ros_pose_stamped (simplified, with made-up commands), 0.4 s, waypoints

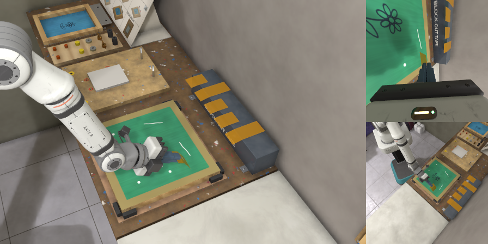R 685 177 98, 78 34 -54, 49 21 84, 0. Base. Camera 641 -498 990, 6 67 -74, 100 -6 3
pose: {position: {x: 0.6852, y: 0.1772, z: 0.0976}, orientation: {x: 0.484, y: 0.730, z: 0.404, w: 0.263}}
gripper: {position: 0.0000}
base: {forward: 0.0000, left: 0.0000, turn_left: 0.000}

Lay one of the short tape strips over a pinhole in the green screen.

pose: {position: {x: 0.6772, y: 0.1738, z: 0.0832}, orientation: {x: 0.490, y: 0.741, z: 0.384, w: 0.251}}
base: {forward: -0.0001, left: 0.0000, turn_left: 0.000}
